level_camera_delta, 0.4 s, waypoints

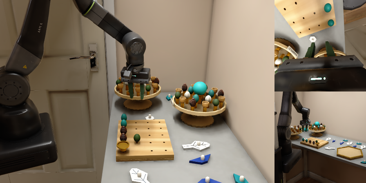R -5 420 965, 4 98 17, -97 0 23, 33. Base. Camera 559, 0 39 92, 100 1 0

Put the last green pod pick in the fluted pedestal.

R500537353497500501500 B500500500
